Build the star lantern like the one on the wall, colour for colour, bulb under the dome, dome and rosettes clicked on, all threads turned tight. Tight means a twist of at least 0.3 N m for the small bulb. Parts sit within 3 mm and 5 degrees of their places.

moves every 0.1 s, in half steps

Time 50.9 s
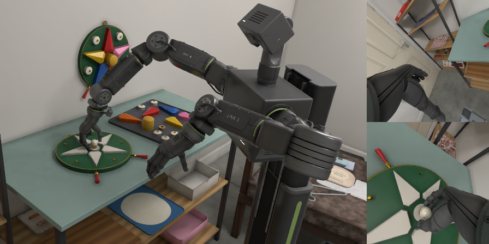C526 R432691584529594520424535446033t512516604i520562606m505562605r492534555l481533549e489596617 L506638467500600500595500530081t513510603i518411604m503410605r489410602l476412586e576586414

R505498494498390502500e488492465
R504498496498410502500e486496464
R502496498500444502500
hold
R504498500500492500500
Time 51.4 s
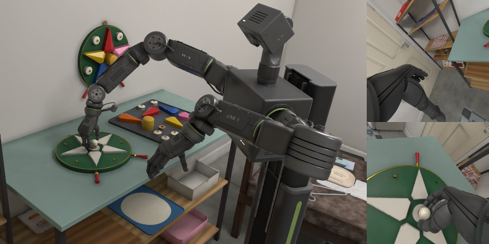C526 R432691584514594531459534415033t512516604i520562606m505562605r492534555l482533549e487595612 L506638467500600500595500530081t513510603i518411604m503410605r489410602l476412586e576585414

hold
hold
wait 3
R504500502t500502501i500496500m500497500
Rt500504501i500494500m500495500
Rt500505500i500494500m500495500
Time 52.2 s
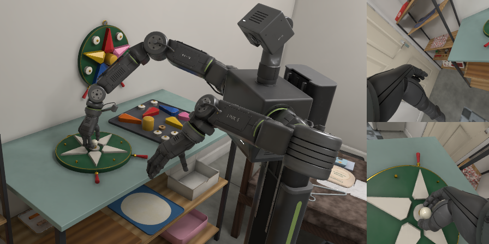C526 R432691584514594531460534415027t513519605i520558606m505559605r492534555l482533549e487595612 L506638467500600500595500530081t513510603i518411604m503410605r489410602l476412586e576585414

Rt500506500i500494500m500495500
Rt500506500i500494500m500495500
R502498500500498500500i500493500m500499500
Rt500503499i499497499m500498499
Rt501510497i498494498m500495498r500500499l500500499
R502498502500504500500t502516495i498492497m499492497r500500497l500500498
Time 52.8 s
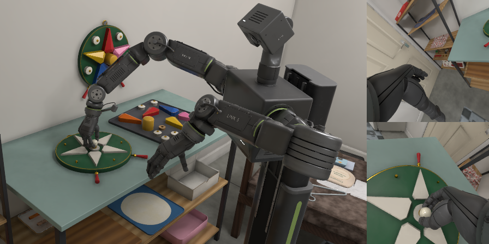C526 R432691584514594531460534415020t513523605i520554606m505556605r492534555l482533549e487595612 L506638467500600500595500530081t513510603i518411604m503410605r489410602l476412586e576585414

R502498502500528500500t501512496i499493497m500494497
R500496502500556500500m500494498l501500498e500490496
R498496504502590500500r500500498l501500498e503484494
R497496506502612500500r500500498e502474482
R497496506500624502500e498468466
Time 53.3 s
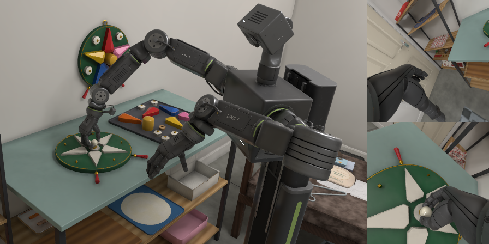C526 R432691584528594522426535443018t512524604i521554605m506556605r492534551l483533546e488592611 L506639467500600500595500530081t513510603i518411604m503410605r489410602l476412586e576586414

R499496508500628502500t502512497i498491498m499492497r500500498l500500498e498472466
R499496508500630502500t502513496i498490497r500500498e497484476
R501496508500630500500t501515496i498489497m499491497r500500498e497496488
R503496508500630500500r500501498l500501499e496506496
R505496509500630502500l500501499e495518506
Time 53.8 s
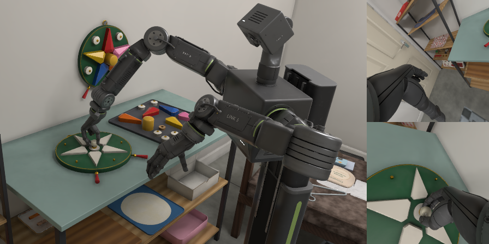C526 R432691584533594489411535530017t513525604i521554606m505555605r492534549l482534544e488588606 L506639467500600500595500530081t513510603i518411604m503410605r489410602l476412586e576585414

R507498509502630502500t501515495e494534517
R507496509502628502500e494536517
R507496507500614500500e492530503
R508496505500592500500e491516487
R506496503500556500500e492508483
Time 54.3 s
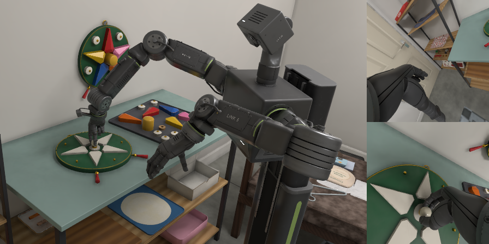C526 R432691585511594468469534589017t513524604i521554605m505555605r492534548l482534543e486594608 L506638467500600500595500530081t513510603i518411604m503410605r489410602l476412586e576586414

R506496501500526500500
hold
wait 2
Rt500508498i499495499m500496499
Rt500501500i500499500m500499500
Rt500499500i500501500m500501500
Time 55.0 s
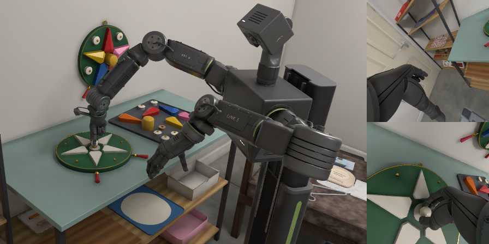C526 R433691585507594467480534592019t513523604i521555606m505556606r492534548l482534543e486594607 L506638467500600500595500530081t513510603i518411604m503410605r489410602l476412586e576586414

R502496500500494500500t500498500i500501500m500502500
R502498500500472500500t500498500i500502500
R500498500500446500500t500498500i500502500m500503500
R498498498500414500500t500495500i499507499m500505499r500500502l500499502
R496498498498392500500i499506499r500499503l501498503
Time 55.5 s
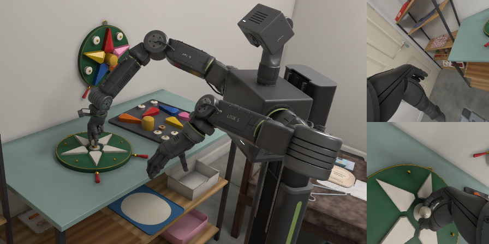C526 R433691585520594472448534578028t513519604i521560606m505560605r492534549l482534544e487594609 L506638467500600500595500530081t513510603i518411604m503410605r489410602l476412586e576586414

R496498496498378500500i499504500l500499504
R496498496498374502500i499501500r500500505
R499498494500374502500m501500500l500499502
R501498494500374502500l500500501e509514527
R503498494500372500500r500500502l500500501e503508510
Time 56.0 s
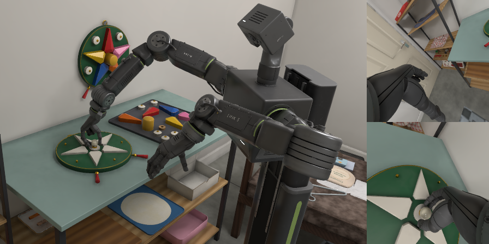C526 R432691585535594500406535501033t513517604i520562605m506562605r492534554l482533548e490596618 L506638467500600500595500530081t513510603i518411604m503410605r489410602l476412586e576586414

R505498494500372500500l501500501e498502498
R505498494500372502500l501500501e493500487
R505498494498376502500l500500501e489498475
R504498496498390502500l500500501e485498468
R504498496500410502500e485496466
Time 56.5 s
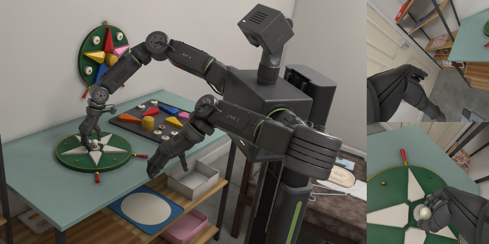C526 R433691584521594527443534426033t513517604i520562605m506562605r492534556l482533550e489596615 L506638467500600500595500530081t513510603i518411604m503410605r489410602l476412586e576586414

R504498496500444502500
R504498498500472500500e496498485
hold
hold
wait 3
R502500502
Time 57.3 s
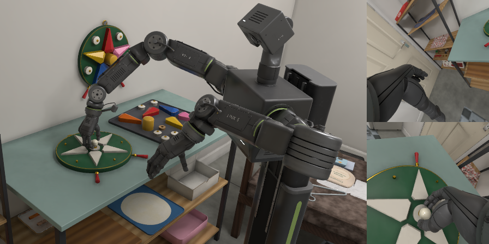C526 R433691584516594530457534416033t513517604i520562605m506562605r492534556l482533550e488595612 L506638467500600500595500530081t513510603i518411604m503410605r489410602l476412586e576585414

R502500504t500503500i500497500m500498500
Rt500505500i500495500m500496500
Ri500495500m500496500
Rt500504500i500495500m500496500
Rt500504500i500495500m500496500
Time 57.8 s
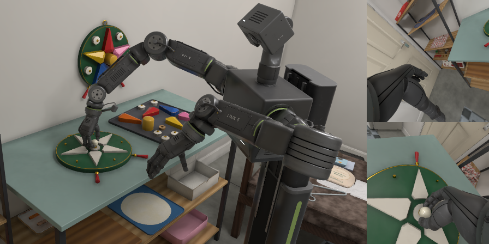C526 R432691585516594530457534416023t513522605i520557605m506557605r492534556l482533550e488595612 L506638467500600500595500530081t513510603i518411604m503410605r489410602l476412586e576585414

Rt500504500i500495500m500496500
Rt500501500i500499500m499500500
R502498502500498500500t500507498i499496499m499498499r500500499l500500499
R502498502500502500500t501514496i499493498m500495498r500500497l500500498
R502498502500526500500t501518494i499491497m500492497l501500498e500496498
R500498502500554500500t501516495l501500498e502492500
R498498504500584500500t502517495i498489497m500491497r500500498l501501498e503484494
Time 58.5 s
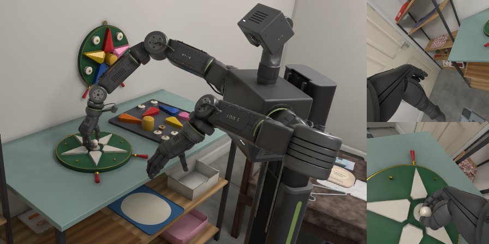C526 R433691585520594528446535423018t512525604i520555605m505556605r492533553l483533548e488594612 L506638467500600500595500530081t513510603i518411604m503410605r489410602l476412586e576585414

R498496504500604500500r500500498e502476484
R497498506500616500500r500500498l500500498e499470470
R499498506500620500500r500500498l500500498e496470461
R499498508500622500500e495480467
R501498508502622500500r500500498l500501498e496492479
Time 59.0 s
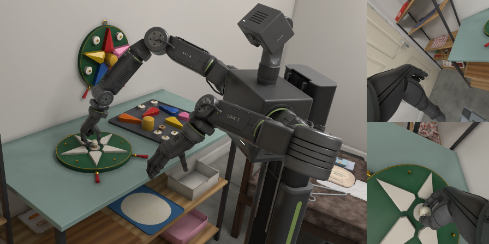C526 R432691585535594503407535490018t513524604i520555606m506555605r492533550l482533545e488589607 L506638467500600500595500530081t513510603i518411604m503410605r489410602l476412586e576585414

R501498508502624502500e497502492
R503498508502624502500e496514502
R505498509500622502500m499492497r499501499l500501499e496526516
R505498507500620500500e495538524
R505498507500606500500
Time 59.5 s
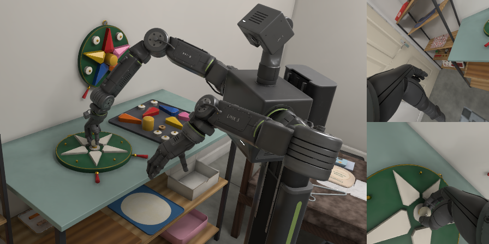C526 R432691585523594474437535570018t513524604i520554606m505555605r492534548l482535543e487592608 L506638467500600500595500530081t513510603i518411604m503410605r489410602l476412586e576586414

R505498507500586500500
R506498505502554500500t502518494i499491497r500501499
hold
R504496502500508500500t506518494r500501499
hold
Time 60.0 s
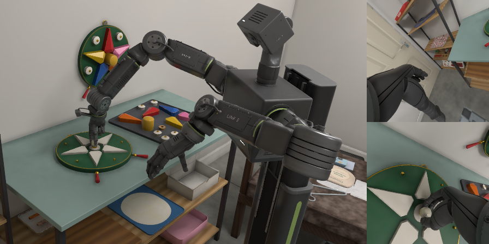C526 R432691585511594468469534589017t509524604i521553605m505555605r491535547l482535543e486593607 L506639467500600500595500530081t513510603i518411604m503410605r489410602l476412586e576585414

Rt508518494r500501500
hold
R502498500
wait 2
Rt509518494
hold
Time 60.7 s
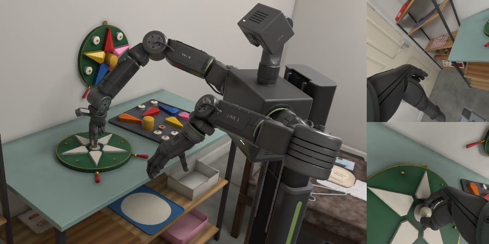C526 R432691585511594468469534589017t510524604i521553605m505555605r492536547l482535543e486593607 L506638467500600500595500530081t513510603i518411604m503410605r489410602l476412586e576585414

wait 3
Rt509517495
Rt505508498i499496499m500496499
R502496502500500500500t500499500i500501500m500500501
Rm500501500
R504496502500496500500t500499500i500502500m500502500
R502498500504474502500t500499500i500502500m500502499e501504508
R500498498508446505500t500497500i500503500m500503500e504504517
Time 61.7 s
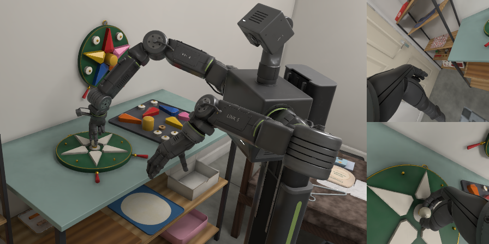C526 R432691586513594469465534587023t510521604i521556606m505557605r492536547l482535543e487593608 L506638467500600500595500530081t513510603i518411604m503410605r489410602l476412586e576585414

R500498498513412509500t501494500i499506500m500505500r500499503l500498502
R500498496515390514500t502495500m500504500l500498505
R501498494512376517500t502497500r500498504
R503498494510372519500r500499504l500500502
R505496494506370521500r500499504l500500501
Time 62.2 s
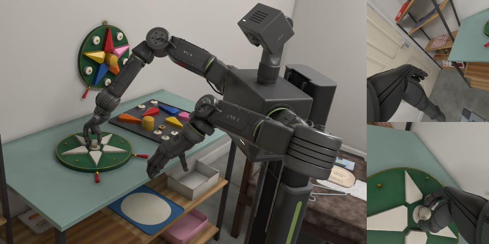C526 R432691585519598493408520535033t512516604i520562606m505562605r492534552l482533547e489591614 L506638467500600500595500530081t513510603i518411604m503410605r489410602l476412586e576585414

R507498495502370522500r500500504l501500501
R508500497496372522500r500500502
R506500499494374521500r500500501l500500501e492470459
R504496502490390519500l500500502e482474442
R504494502491410513500e484494460
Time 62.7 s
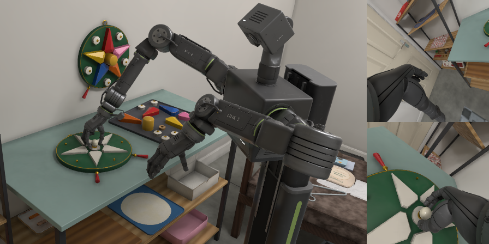C526 R432691585503600502418504442033t512516604i520562606m505562605r492534555l482533549e491588615 L506638467500600500595500530081t513510603i518411604m503410605r489410602l476412586e576585414

R506496501493444505500
hold
hold
hold
hold
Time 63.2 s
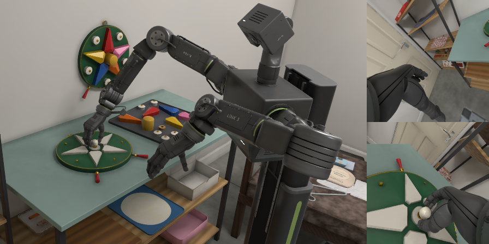C526 R433691585500600500435500424033t512516604i520562606m505562605r492534555l482533550e490588613 L506638467500600500595500530081t513510603i518411604m503410605r489410602l476412586e576585414

hold
hold
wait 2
R502496500t500503500i500496500m500497500e503502508
Rt500505500i500494500m500495500
R502496500i500494500
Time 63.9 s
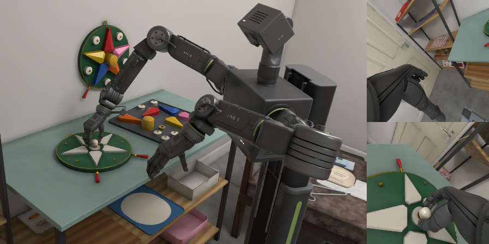C526 R433691585500600500435500424028t512518604i520559606m505560605r492534555l482533550e491589614 L506638467500600500595500530081t513510603i518411604m503410605r489410602l476412586e576585414

Rt500504500i500494500m500495500
Rt500504500i500494500m500495500e503504508
R502498500500502500500t500504500i500494500m500495500
Rt500499500i500498499m500495500
R502500500t501509498i499493498m500496498
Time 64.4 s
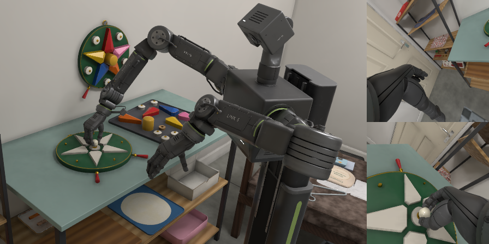C526 R433691585500600500434500425019t512521605i521553606m505554606r492534555l482533550e491589616 L506638467500600500595500530081t513510603i518411604m503410605r489410602l476412586e576585414

R502502502t503527489i497485494m499488494r500501498l500500498
R504504502t506542477i496478490m499481489r500500497l501500498
R502504502500502502500t507544473i495476488m499479488
R502504502500508500500i496475488r500500498l501500498
R500506502500512500500t507542474i496474487r500500498
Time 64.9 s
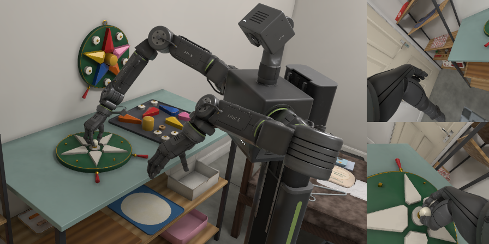C526 R433691585500600500433500426014t513525604i521552605m502552604r492534552l483533548e491590617 L506638467500600500595500530081t513510603i518411604m503410605r489410602l476412586e576585414

R502506500500516500500r500500498l500500498
R502506500502516500500r500500498l500500498
R502506500500518500500
R502506502500518500500r500500498l500501498
R500506502500518500500
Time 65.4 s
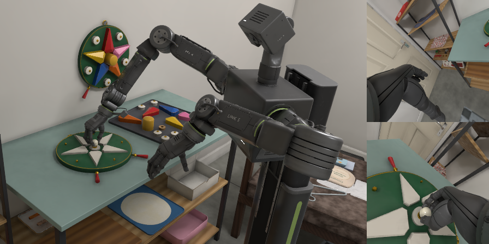C526 R433691585500600500424500435014t510525604i521551605m503552604r492534550l482533545e492590620 L506638467500600500595500530081t513510603i518411604m503410605r489410602l476412586e576585414

R500506502500518500500
R500506502500518500500r500501499l500501499
R500506502500518500500
R500506504500518498500
R500506504500518498500
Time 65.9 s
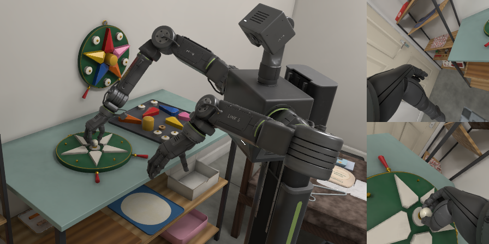C526 R433691585500600500416500445013t507525603i520550605m503553604r492535548l482535543e494592623 L506638467500600500595500530081t513510603i518411604m503410605r489410602l476412586e576585414

R500506504500518500500t513542474m501478488r499501499l500501499
R500506504500518500500
R500506504500518500500
R500506504500518500500
R500506504500518500500t516542473r500501500
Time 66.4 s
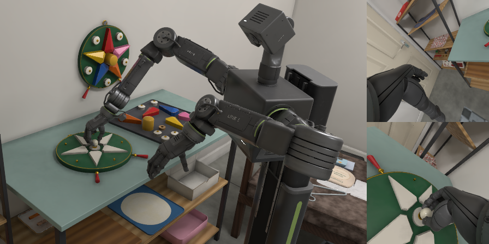C526 R433691584500600500410500457013t505525603i521549605m504553604r491535547l482536543e496595627 L506638467500600500595500530081t513510603i518411604m503410605r489410602l476412586e576585414

R499506506500518500500
R499506506500518500500
R499506506500520500500
R499506506500520500500t518543473
R499504506500520500500
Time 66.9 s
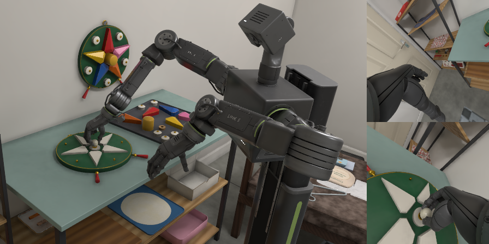C526 R433691584499600500405499469013t505525603i521548605m504553604r491536547l482536543e497598630 L506638467500600500595500530081t513510603i518411604m503410605r489410602l476412586e576585414

R501504506500518498500e495502493
R501506506500520498500t519543472
R501506506502520500500e491496487
R501506506502518500500t520543471m500477487
R501504506500514500500
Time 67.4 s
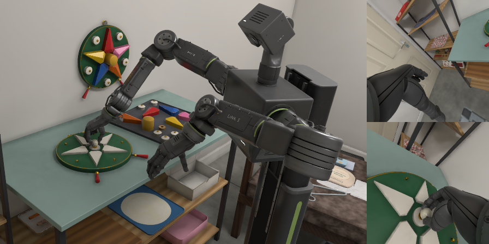C526 R433691584499600500402499481013t504525603i521548605m504554605r491536547l482536543e496598629 L506638467500600500595500530081t513510603i518411604m503410605r489410602l476412586e576585414

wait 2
Rt521543471i495477487
hold
Rt518537480i495482491m499481491
R501500506t507513497i498494498m500493498
R501496506t500499500i499501500m499500500
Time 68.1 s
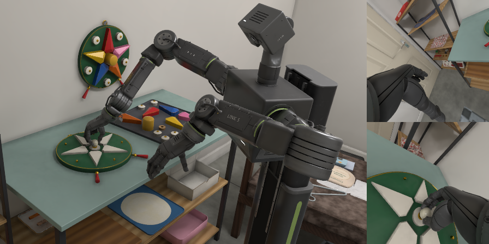C526 R433691585499600500401499484013t505525603i523548605m506554605r491536547l482536543e496598629 L506638467500600500595500530081t513510603i518411604m503410605r489410602l476412586e576585414

Ri499502500m499501500
Rt500498500i499502500m499501500
R502498504500500500500i499501500m500502500
R502494502t502494500i500505500m500505500r500499501l500499501
R504480502t505490501i499512500m500511500r500500503l501498502
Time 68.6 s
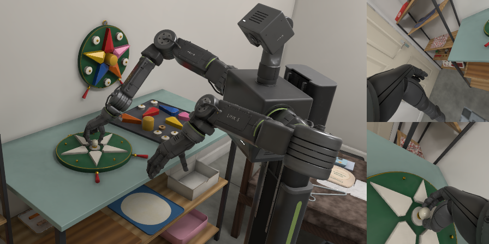C526 R433690585500600500401500484021t504522603i522554606m505557605r491536547l482535543e496597629 L506638467500600500595500530081t513510603i518411604m503410605r489410602l476412586e576585414

R507464507500502498500t506498501i499507499m500503500r500500503l501498503
R523450531500512496500t505496501i498508500m500505500r500499503l500500503
R542448561503520494500t504499500i499503500r500499502l500499503
R558460595501524488500t502496500i499503500r500498504e566466557
R568478620502524480500t502498500l500500501e576474562
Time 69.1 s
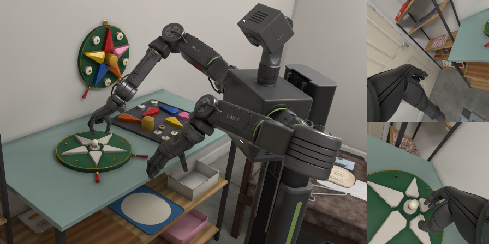C526 R438681595503600500400503494037t512515604i520564605m505565605r492534552l482533547e505591637 L506638467500600500595500530081t513510603i518411604m503410605r489410602l476412586e576585414

R570490634501522476500t501497500i500502500l500500501e578480559
R572498636501522476500t501497500i500503500m501501500r500500502l500500501e575480548
R576500635498526478500t500498500l501499502e571470534
R583500631498534480500t500498500i500502500m500502500l501500501e562456519
R593498628500546484500l501500501e558446506
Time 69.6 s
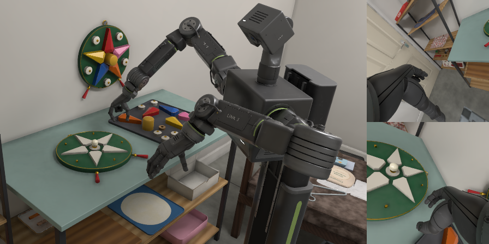C526 R455681624519598496403519513042t513512604i520567605m506567605r492534555l482532549e522585647 L506638467500600500595500530081t513510603i518411604m503410605r489410602l476412586e576585414

R601498625501558490500t500498500i500502500m500502500l500500501e555442498
R612498620500570496500i500501500
R619498611502582500500t500498500i500502500m500502500
R624498600506590503500
R625498590510596505500t500498500m500502500
